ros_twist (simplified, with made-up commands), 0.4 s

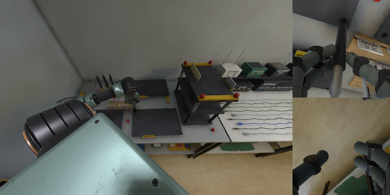R 226 -302 812, 9 -15 -98, 21 97 -12, 36, tips 0 -27 145, 12 26 147, -12 26 147. L 390 410 960, 21 22 -95, -83 55 -5, 11, tips 0 14 146, 12 -15 147, -12 -14 146. Base. Head 40 50. Camera 109 50 1542, 49 41 -77, 64 -77 0

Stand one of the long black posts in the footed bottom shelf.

right_twist: {linear: {x: 0.000, y: 0.000, z: 0.000}, angular: {x: 0.00, y: 0.00, z: 0.00}}
right_gripper: {position: 0.036}
right_thumb: {thumb_x: 0.000, thumb_y: 0.000, thumb_z: 0.000}
right_index: {index_x: 0.000, index_y: 0.000, index_z: 0.000}
right_middle: {middle_x: 0.000, middle_y: 0.000, middle_z: 0.000}
left_twist: {linear: {x: 0.000, y: 0.000, z: 0.000}, angular: {x: 0.00, y: 0.00, z: 0.00}}
left_gripper: {position: 0.031}
left_thumb: {thumb_x: 0.000, thumb_y: 0.031, thumb_z: 0.001}
left_index: {index_x: 0.000, index_y: -0.031, index_z: 0.001}
left_middle: {middle_x: 0.000, middle_y: -0.030, middle_z: 0.000}
cmd_vel: {linear: {x: 0.000, y: 0.000}, angular: {z: 0.000}}
head: {pan: 0.00, tilt: 0.00}
